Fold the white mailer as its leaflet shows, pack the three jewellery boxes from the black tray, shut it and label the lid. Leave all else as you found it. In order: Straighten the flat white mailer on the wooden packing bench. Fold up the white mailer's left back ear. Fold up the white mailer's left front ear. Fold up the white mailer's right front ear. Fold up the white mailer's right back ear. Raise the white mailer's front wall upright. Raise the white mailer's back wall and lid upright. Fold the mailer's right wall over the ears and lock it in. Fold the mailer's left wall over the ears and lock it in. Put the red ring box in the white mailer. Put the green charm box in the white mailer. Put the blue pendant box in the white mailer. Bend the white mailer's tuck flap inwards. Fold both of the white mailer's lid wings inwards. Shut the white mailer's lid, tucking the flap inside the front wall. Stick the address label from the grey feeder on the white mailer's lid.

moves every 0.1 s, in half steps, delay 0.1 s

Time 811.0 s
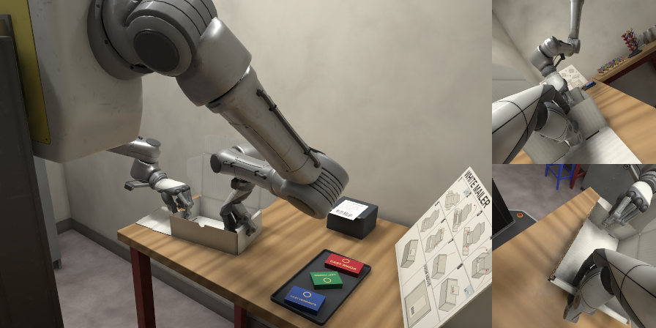C520 R502648497541588476425547546008t517532622i519563621m507549576r489544567e536576422 L455648522540585465428553544000t520452619i518437626m507452567r488453559e355570522

R500500497t502521493i503485493m500500497r500501497 Lt501482493
R501500496t502527489i504480488m500500497r500501498 Lt501482492
Rt502525489m500500497r500501498 Lt501482492
Rt502527488i503480488m500500497r500501498 Lt501482492
Rt502527488m500500497r500501498 Lt501482492
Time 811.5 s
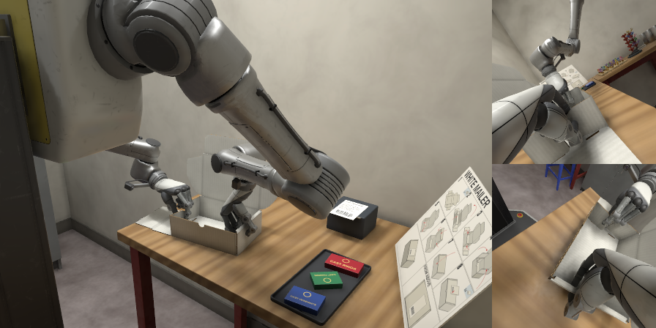C520 R503647497540588476424547546003t517536621i520560620m507549571r489545562e536576421 L455648523540585464428553544000t520452619i518437626m507452567r488453559e355570522

Rt503527488r500501498 Lt501482493
Rt503527488m500499498 Lt501482493
Rt503527488 Lt501482492
R499500499503500506500t502525490i503482490 Lt501482492
R499498499509500514500t502523490i503483491 Lt500482492
R500498497512500519500t502522491 Lt500482493
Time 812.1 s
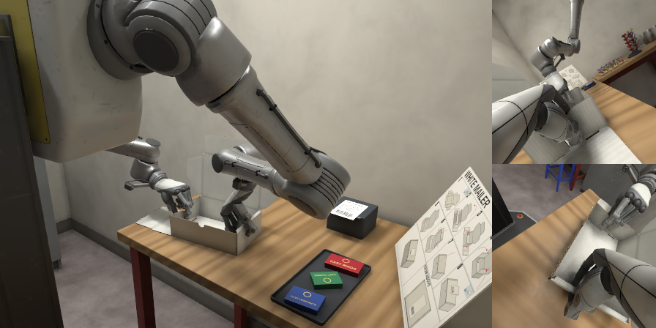C520 R503647497538589477423545546002t517536622i520560621m507548568r489546560e537576421 L455648523540585464428553544000t520452619i518437626m507452567r488453559e355570522

R499500499515500522500t502522491i503484491 Lt500482493
R500504500515502522500t502521492i503485491 Lt500482493
R500508500512502519500t502520492i503487492 Lt500482492
R501510499512500522500t501521493m500499500 Lt500482492
R504514498515500528500t501521493i502490494 Lt500482492
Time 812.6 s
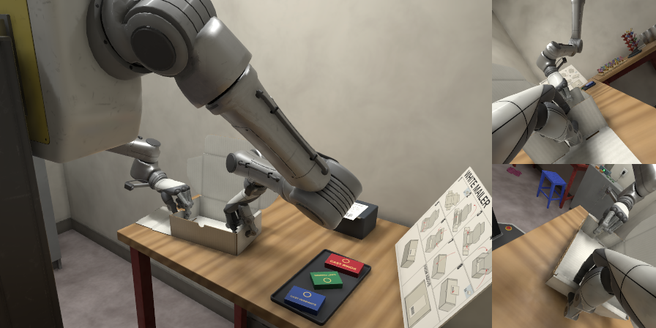C520 R502647497520597488417524550002t517535621i520556621m507550568r489546560e540576412 L455648523540585465428553544000t520452619i518437626m507452567r488453560e355570522

R507516498518502531500t502521493i502490493 Lt500482492
R510520495519502532500t502522493i502492495 Lt500482492
R511522494518502533500t502523493 Lt500482492
R514526494517502535500t503525492m500497500 Lt500482493
R514528494514502529500t503526492m500497500 Lt500482493
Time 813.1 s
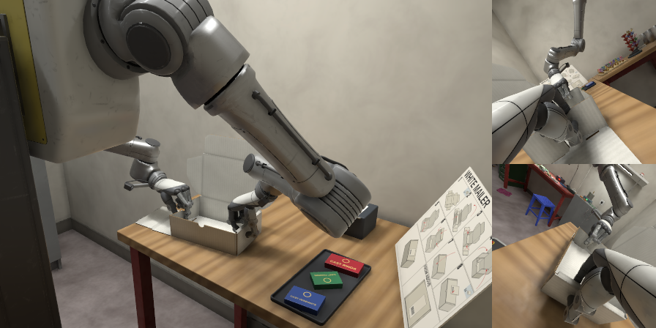C520 R500647498497600503414495551006t516530621i521552618m507552569r489546560e542576404 L455648522540584465428553544000t520452619i518437626m507452567r488453560e356571522

Rt503527492i501494496m500497500 Lt500482492
R513530495503502511500t503527492m500497500 Lt500482492
Rt503527492m500497500 Lt500482492
Rt503527492i499495496 Lt500482492
R511532494503500517500t503523494i498498498m500497500 Lt500482492
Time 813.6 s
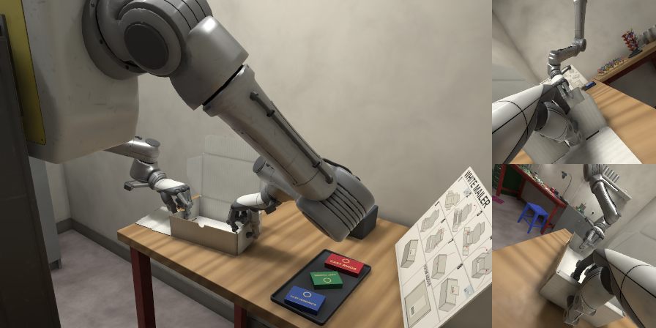C520 R500646498488599510415485551007t516529622i524552619m506554571r489546560e542576401 L455648522540584465428553544000t520452619i518437626m507452567r488453560e356571522

R514536494511500529500t502521495i498499499 Lt500482492
R515538492517500538500t502519495i499500499m500497500 Lt500482492
R514542494518500542500t502518496m500497500 Lt500482492
R511544494514502535500t502518496i500500499m500497500 Lt500482492
R504502501500500500500t502518497 L504502501t500482492
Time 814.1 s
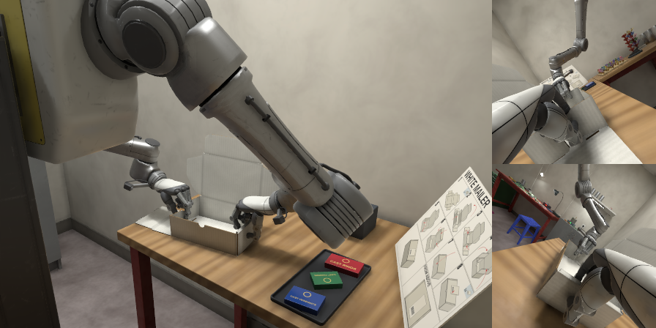C520 R501645498468592522420461546012t516528622i521554620m506558575r489546560e540578398 L455648522540584465428553544000t520452619i518437626m507452567r488453560e356571522

R503504503t502518496 Lt500482492
Rt502517495i500498499 L501500501500500500500t500482492
Rt502517496 Lt500482492
R497506494t502517496 Lt500482492
Rt502517495 Lt500482492
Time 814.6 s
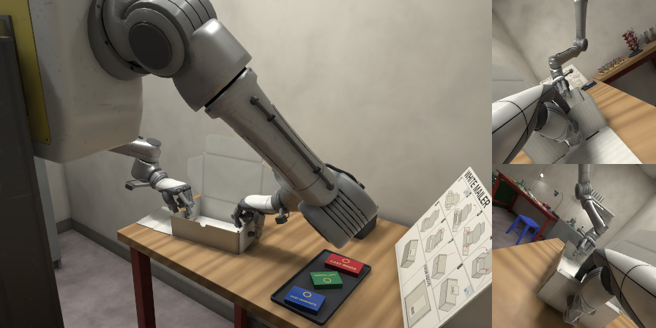C520 R502645499472594520418466547011t516529623i520557620m506557575r489546560e542577398 L456648523540585465427553544000t520452619i518437626m507452567r488453560e355570523

Rt502516495 Lt500482492
Rt502516495i500498498 Lt500482492
R498506496496498502500t501508498i500499499m500499500 Lt500482492
R503504494491494495500t500500501i500499500m500500501 Lt500482492
R507500496488492489500t500499500i500500501m500500501 Lt500482492
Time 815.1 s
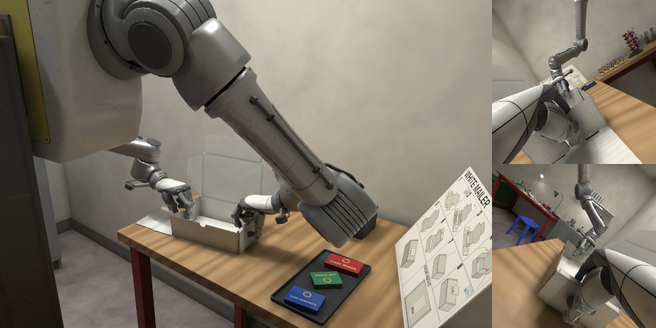C520 R502645499472594519418466546011t516529623i520558620m506557575r489546560e542576399 L456648523540585465427553544000t520452619i518437626m507452567r489453560e355570522

R508498497487492488500i500501500 Lt500482492
R508498497487494482500t499498499 Lt500482492i507529479
R504502498487496476500i500500499m500499500r500500501 Lt500482492
R499504499486500474500 Lt500482492
R496504499486500471500t500501500 Lt500482492
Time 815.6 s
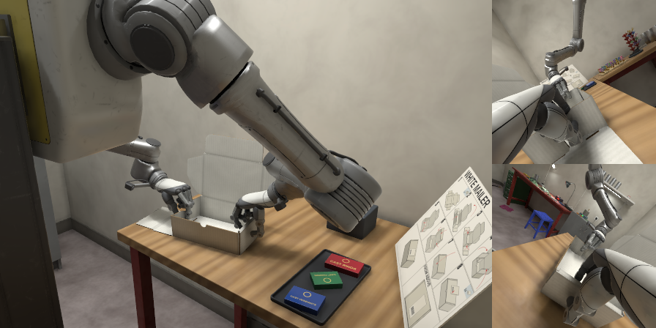C520 R503645498486599506411485544015t516528623i520561621m506557576r489546560e545572405 L456648522540585465427553544000t520452619i518437626m507452567r489453560e355570522

R496504499486500471500t500502500 Lt500482492
R494502500486500471500t500503500 Lt500482492
R494504500488500472500 Lt500482492
R497506500489500473500i500498499 Lt500482492
R499506499488500475500 Lt500482492
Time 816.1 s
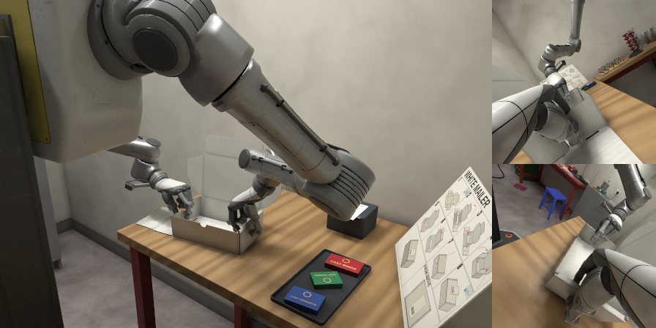C520 R503647498516598491412518544012t516530623i520561621m506556576r489546561e544572414 L456648522540585465427553544000t520452619i518437626m507452567r489453560e355570522

R499506499488500475500 Lt500482492
R499508499488500475500 Lt500482492
R501508499488500475500 Lt500482492
R499506499492500482500 Lt500482492
R499502499497500492500 Lt500482492
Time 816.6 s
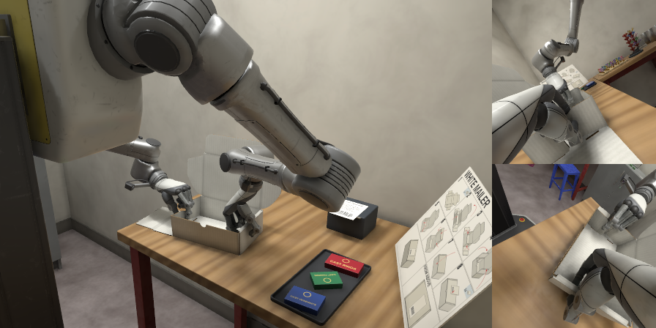C520 R504648498536591481419541541011t516530623i520560620m506556576r489546561e541572422 L456648522540585465427553544000t520452619i518437626m507452567r489453560e355570522

Ri501499500 Lt500482492
Lt500482492
Ri500499500 Lt500482492
R503500497t501504499i498505503m500491504r500497510 Lt500482492
R504498496t501506500 Lt500482492
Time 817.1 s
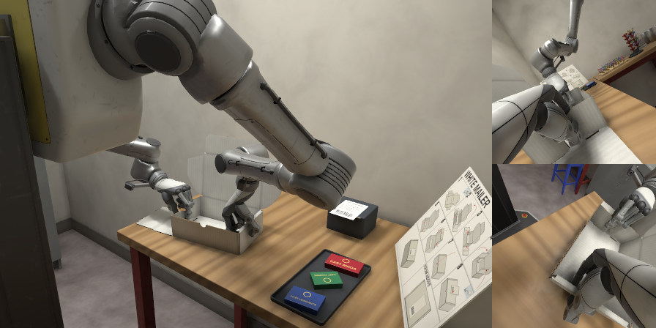C520 R504648498540589480420545540011t516531623i520560621m506556576r489546561e540572423 L456648522540585465427553544000t520452619i518437626m507452567r489453560e355570522

R504498496 Lt500482492
Rt501505500 Lt499482492
R500500497t501506500 Lt499482492
R500500497t501505498i501496498 Lt499482492
Rt502515494i503485493m500500497r500501498 Lt499482492
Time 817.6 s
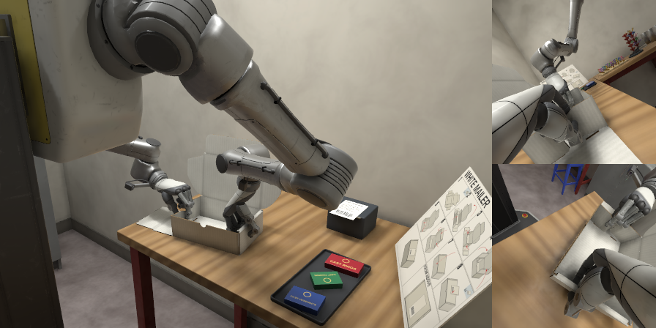C520 R505648497540589480420545540002t517538623i519565623m506547580r489543571e540572423 L456648522540585465427553544000t520452619i518437626m507452567r489453560e355570522

Rt503524488i505476486r500500497 Lt499482492
Rt503527487i505475485m500500497r500500497 Lt499482492
Rt503527487m500500497r500500497 Lt499482492
Rt503527487m500500497r500500497 Lt499482492
Rt503527486m500500497r500500497 Lt499482492
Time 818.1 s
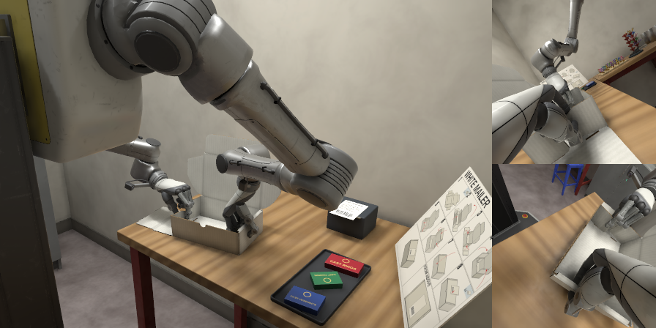C520 R504648497539590480420544540000t518539622i519563622m506547576r489544567e540572423 L456648523540585465427553544000t520452619i518437626m507452567r489453560e355570522

R501498499503500506500t503525488i505477487m500500497r500501497 Lt499482492
R503496497508502515500t502524489i504479488m500500497r500501497 Lt499482492
R503496497511502521500t502523489m500500497r500501497 Lt499482492
R503500497513502524500t502523490i503481489m500500497r500501497 Lt499482492
R503504497513502524500t503523490i503484490m500500497 Lt499482492
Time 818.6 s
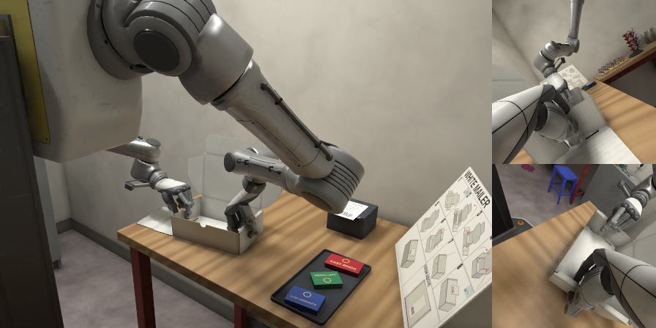C520 R504648498526596486414529543000t518538622i521559622m506549572r489546561e543572417 L456648523540585465427553544000t520452619i518437626m507452567r489453560e355570522

R500506497512502522500t502523490m500500497r500500499 Lt499482492
R503508497511500524500t503523490i502487492m500500498 Lt499482492
R506512497514500529500t503523490i503489493 Lt499482492
R508514497515502533500t503524490i502491494 Lt499482492
R513518495517504538500t503525491i502490494 Lt499482493
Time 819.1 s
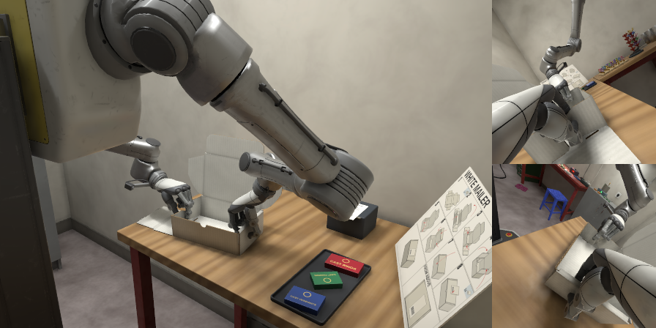C520 R503648498508600497410508543003t517534622i520554620m506551572r489548560e544572412 L456648523540584465427553544000t520452619i518437626m507452567r489453560e355570522

R514520494515506539500t503526491 Lt499482493
R517524494515506539500t503528490 Lt499482493
R517526494511504532500t503529489m501499498 Lt499482493
Rt504530489m501499498 Lt499482493
Rt504531489m500498499 Lt499482493
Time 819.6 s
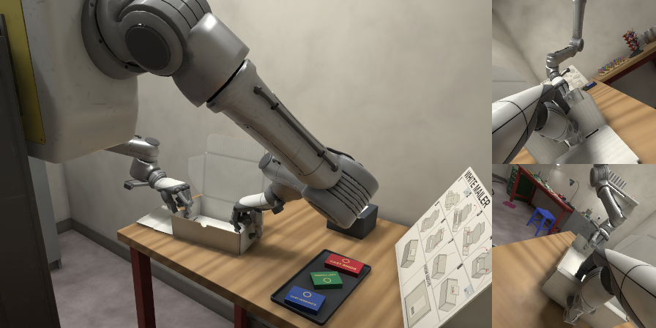C520 R502647499487599509411484542009t516529623i521554621m507554574r489548561e545572406 L455647523540584465427553544000t520452619i518437627m507452567r488453560e356570522

R514530494499504516500t504531489m500498499 Lt499482493
Rt504530489 Lt499482493
Rt503529490i501491493m500499499r500499499 Lt499482493
R517522494t501514496i500495497r500499500 Lt499482493
R518510492498504517500t500499500i499500500m500499500r500500501 Lt499482493
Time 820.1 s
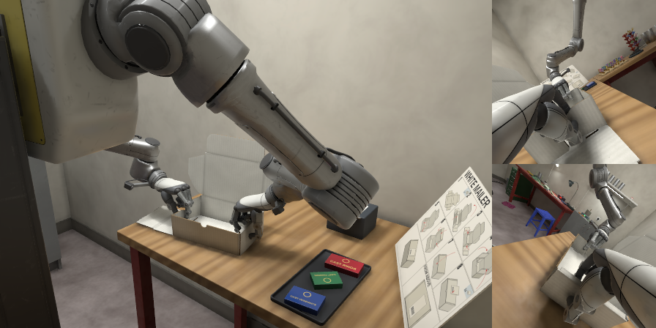C520 R502647499486599510411483542008t516530624i522554621m506554574r489549562e545572406 L455647522540584465427553544000t520452619i518437627m507452567r488453560e356570522

R515502492501502520500i500501500m500499500r500499500 Lt499482493
R508496491504502523500i500501500r500499500 Lt499483493
R505492491506502522500t500500499m500500499r500499500 Lt499483493
R504490493508502521500t500500499i500499499r500501500 Lt499483493
R503492494509502522500t500501500i501498498r500501500 Lt499483493
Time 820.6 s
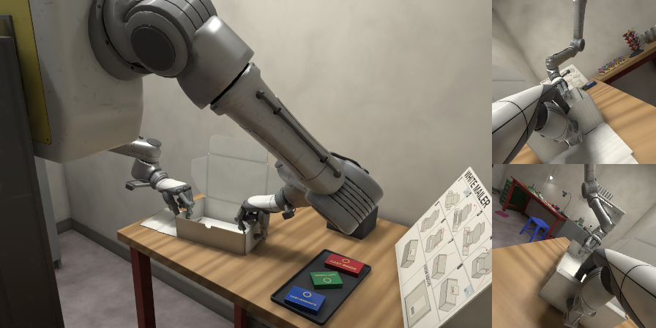C520 R505646498474596513414471542015t515525623i520558622m506555575r489548562e545573403 L456648523540585465427553544000t520451619i518436627m507452567r489453560e355570522

R501496496509500522500 Lt499483493
R503500497508500518500t501505498i499500500m500492505r501495509 Lt499483493
Rt501510497i499497500m500493504r501495508 Lt499483493
R500504497t502516495i500492497m500495502r500497503 Lt499483493
Rt502521494i502487493m500499498r500500497 Lt498483493
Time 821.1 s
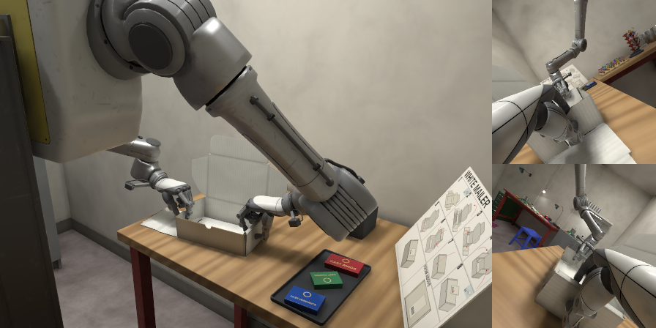C520 R505644498462591519419458540017t515522623i520559623m506551578r490544569e543575402 L456648522540585465427553544000t520451619i518436627m507452567r489453560e355570522

Rt502521494m500500497 Lt498483493
Rt502519495i502492495m500500497r500500497 Lt498483493i507531478
Rt502516497i501496498m500499497r500500497 Lt498483493
Rt501515497i500498499 Lt498483493
Rt501513498i500498499m500498497r500501498 Lt498483493
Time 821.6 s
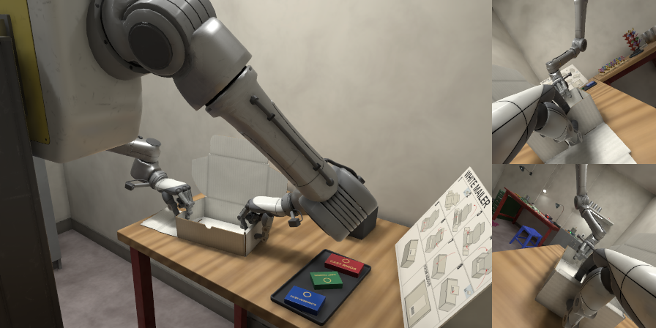C520 R505645498463591518418459540015t515523622i521555621m506555577r489544564e543575402 L456648522540585465427553544000t520451619i518436627m507452567r489453560e355570522

R501506499494500495500t500506499i500499499m500499499r500501500 Lt498483493
R504506498488498481500t500499500i501499500m500500501r500500501 Lt498483493
R507502498485498472500i501500500m500500501 Lt498483493
R508500497485500469500r500499501 Lt498483493
R507498496483502468500t500499500m500499500 Lt498483493
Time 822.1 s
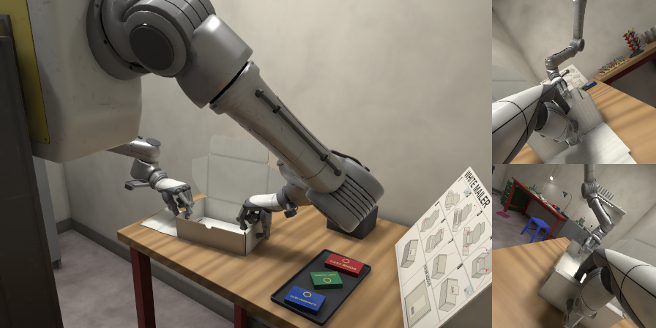C520 R506645498478597510413476542017t515523622i521557623m506555577r489545564e546572403 L456648523540584465427553544000t520451619i518436627m507452567r488453560e355570522

R504496496483500468500t500501500 Lt498483493
R498500496483500468500t501502500i500496498e509482531 Lt498483493
R493504499485500467500t501503500i500495497 Lt498483493
R493506499486500468500t501503500i500494497 Lt498483493
R494508497485500469500t501503500 Lt498483493
